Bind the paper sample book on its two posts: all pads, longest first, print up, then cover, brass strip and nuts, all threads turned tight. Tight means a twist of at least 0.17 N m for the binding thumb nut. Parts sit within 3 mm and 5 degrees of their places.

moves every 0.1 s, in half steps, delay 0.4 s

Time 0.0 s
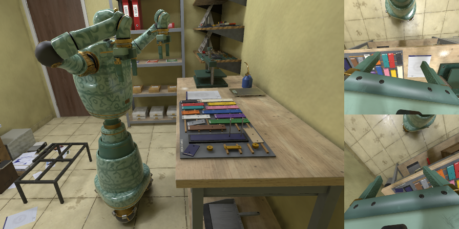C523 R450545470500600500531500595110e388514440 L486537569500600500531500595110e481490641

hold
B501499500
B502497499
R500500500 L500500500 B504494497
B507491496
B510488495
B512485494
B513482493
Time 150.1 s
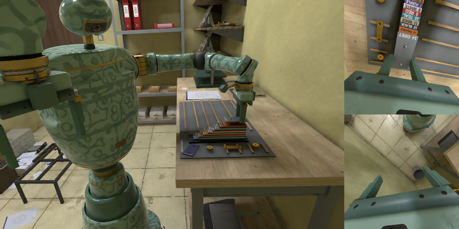C523 R442546331500600500556500583110e374514320 L567588441500600500504500600044e535535505

hold
L499502501
L499508501
L499510501
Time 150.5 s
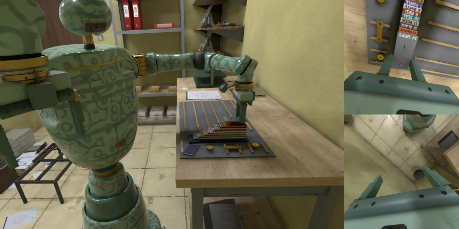C523 R442545331500600500556500583110e374514320 L567588441500600500504500600044e535535505

L500498500
hold
hold
L499500501
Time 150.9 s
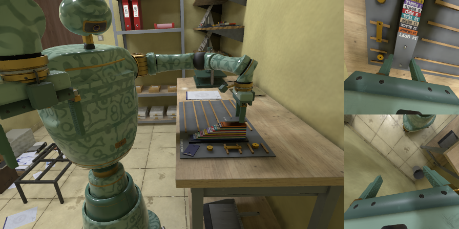C523 R442545331500600500556500583110e374514320 L567588441500600500504500600044e534535506

hold
hold
hold
L499496501
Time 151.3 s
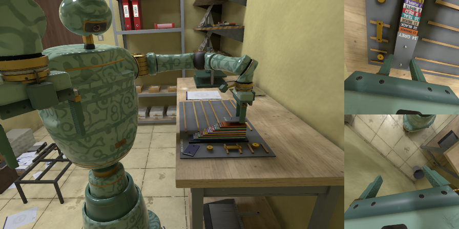C523 R442545331500600500556500583110e374514320 L567588441500600500504500600044e535535505

L499494501
L499498501
L500506500
L500510500
L500510500
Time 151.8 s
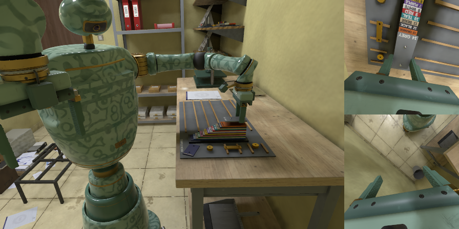C523 R442545331500600500556500583110e374514320 L567587441500600500504500600044e535535506

L499510501
L499510501
L499510501
L500510500
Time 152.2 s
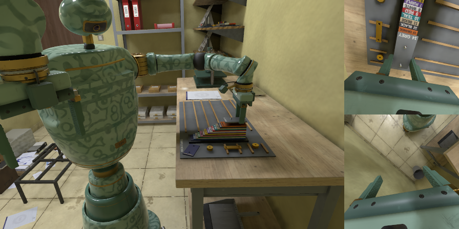C523 R442545331500600500556500583110e374514320 L567589441500600500504500600044e535536505

hold
hold
hold
L499498501500500500510
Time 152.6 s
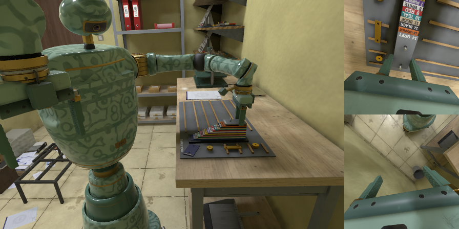C523 R442545331500600500556500583110e374514320 L567591441500600500504500600044e534537506

hold
hold
hold
hold
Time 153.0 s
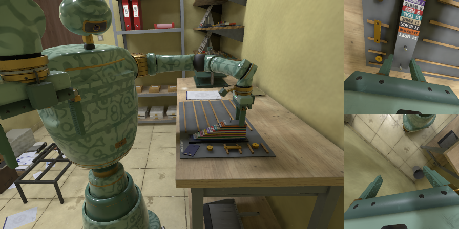C523 R442545331500600500556500583110e374514320 L567592441500600500504500600046e534537505

L499492499
L499482499
L497472500
L494468500500506500500
L489470498500524500500
L481474494500548500500
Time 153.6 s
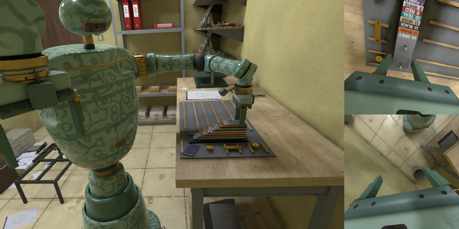C523 R442545331500600500556500583110e374514320 L567590441500600500504500600054e534537506

L475480491499576501500
L470486489499596501500
L463494488499604501500
L455496484500606500500
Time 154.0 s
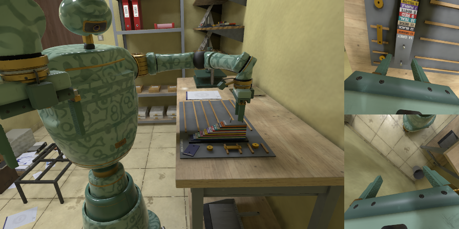C523 R442545331500600500556500583110e374514320 L565584441500600500516500599054e534534506

L451498483501608501500
L451500483500608503500
L452500484500606503500
L452500484499606501500
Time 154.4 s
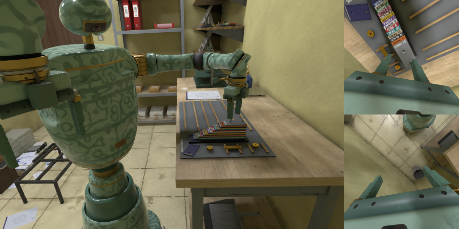C523 R442545331500600500556500583110e374514320 L558582438500600499576500565054e534536506

L451498483499606501500e499528486
L450500484499606501500e499530483
L452502484500606500500e499528480
L455504484500606500500e497528479
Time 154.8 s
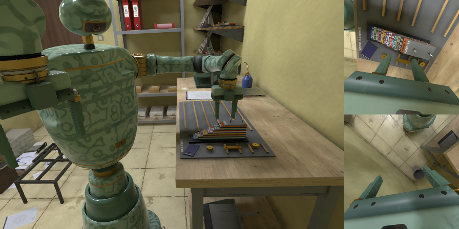C523 R442545331500600500556500583110e374514320 L548582434500600500600500492054e535540504

L457508485499606501500e496532478
L458512487499606501500
L460518488500606500500e495528482
L461522486500608500500e496522483
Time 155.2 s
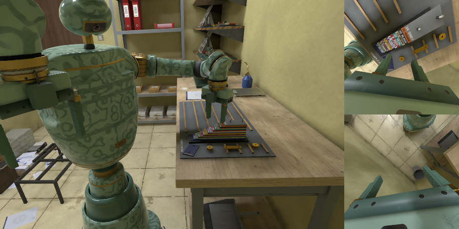C523 R442545331500600500556500583110e374514320 L538582431500600500564500424054e534545501

L463530488500608500500e493530483
L464534489499606501500e492532485
L467536489499606501500e489536488
L468538490499606501500e488538486
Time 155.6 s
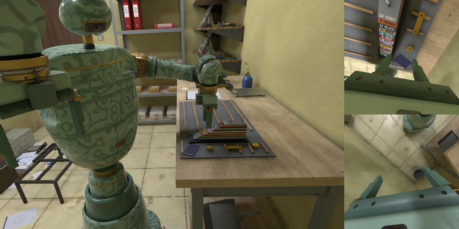C523 R442545331500600500556500583110e374514320 L530585428500600500492500400054e533552497

L470536492500606500500e487536488
L473534492500606500500e485536489
L475530491499608501500e487532491
L478528494499602501500e485530492
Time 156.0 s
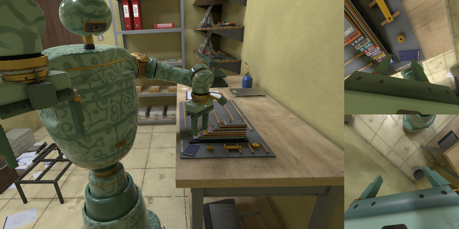C523 R442545331500600500556500583110e374514320 L522593425500600500423500436054e532559494

L483522495499582501500e490520493
L486518495500558500500e493516496
L489514498500532500500
L491508498
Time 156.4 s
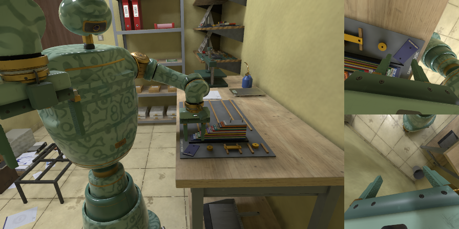C523 R442545331500600500556500583110e374514320 L517600423500600500400500509054e529566491

hold
L497500500
L499500501
hold
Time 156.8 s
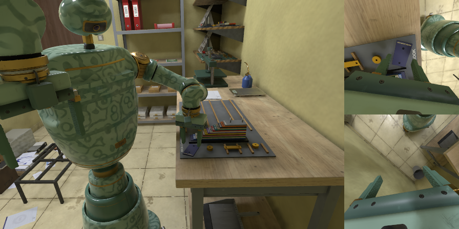C523 R442545331500600500556500583110e374514320 L514604422500600500410500544054e527570490

L501504501
L503516503500502500500
L504530504
L502532504
L500526503
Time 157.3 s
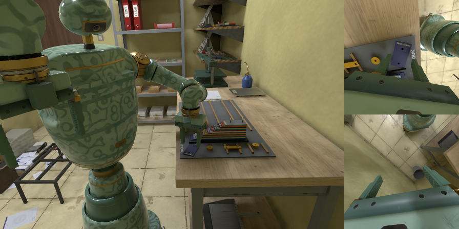C523 R442545331500600500556500583110e374514320 L514604422500600500410500544054e527571490

hold
L500504500
hold
hold
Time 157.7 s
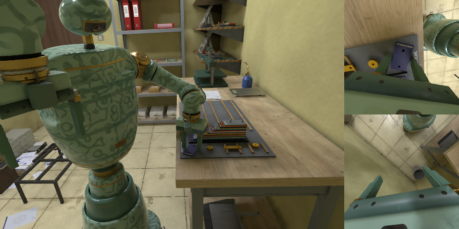C523 R442545331500600500556500583110e374514320 L515610423500600500410500544054e525575491

L500504500501500501481
hold
hold
L499504501
L499502501
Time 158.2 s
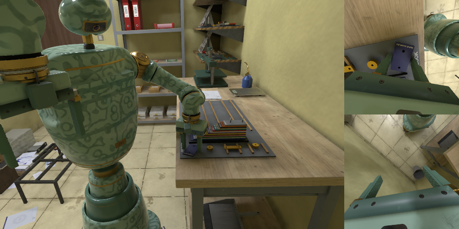C523 R442545331500600500556500583110e374514320 L515610423501600500410501544054e524576492

L499492501
L500480500500496500500
L503462500500476500500
L504454501500452500500
L506450503500424500500
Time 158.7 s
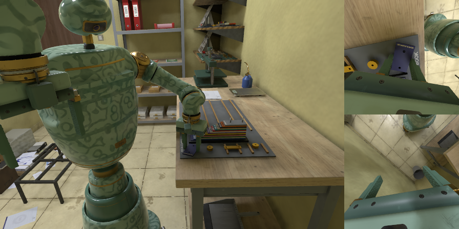C523 R442545331500600500556500583110e374514320 L515610423500600500410501544044e524576491

L509450505500404500500e526436501
L512452505500394500500e523436504
L516456506501392499500e520436507
L519458506501394499500e516436509
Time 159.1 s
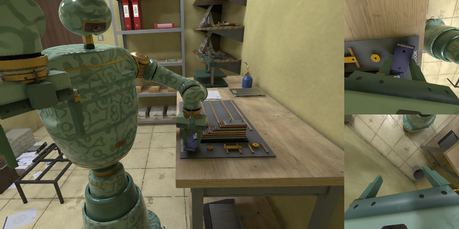C523 R442545331500600500556500583110e374514320 L515604423500600500404500528044e528569491

L520460507500394500500e512440514
L523464510500392500500e509444517
L527468511500392500500e507448517
L532472512501394499500e504452517
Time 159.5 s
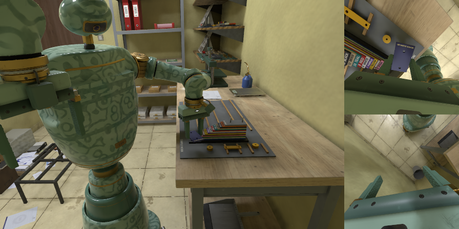C523 R442545331500600500556500583110e374514320 L518594424500600500410500455044e533555492

L533474514501394499500
L533478514501394499500
L538482515500394500500
L540486515500394500500
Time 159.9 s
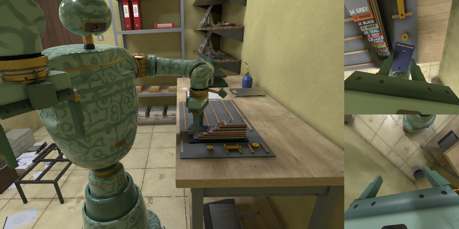C523 R442545331500600500556500583110e374514320 L523587425500600500469500405044e535543496

L542490516501392499500
L546494517501392499500
L551496519501394499500
L555498523500394497500
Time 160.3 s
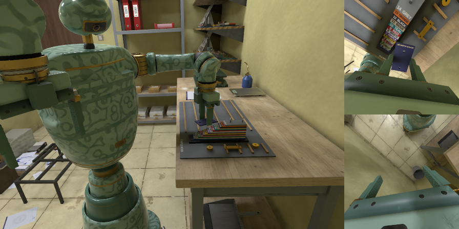C523 R442545331500600500556500583110e374514320 L530582428500600500545500411044e535534500

L556498524500394497500
L558498522499394499500
L556498521500392500500
L552500520501392499500
